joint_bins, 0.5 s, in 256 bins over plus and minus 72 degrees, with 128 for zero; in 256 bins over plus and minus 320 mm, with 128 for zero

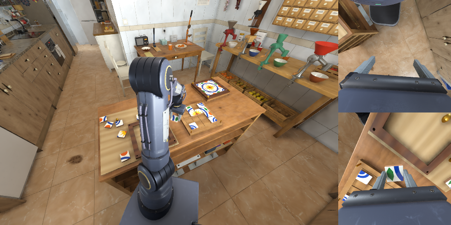R joints 31 4 -66 108 8 50 4, 42 -564 93, 0 1 -100, 97 -23 0, 48. L joints -22 10 -1 83 -18 94 21, 405 184 324, 0 0 -100, 0 100 0, 110. Torso joints 513. Base. Head -79 47. Camera -13 -79 667, 13 -67 -73, -98 -20 0

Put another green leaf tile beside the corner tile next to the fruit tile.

191 160 133 100 176 152 106 90 128 128 128 128 128 128 128 255 128 128 128 128 128 128
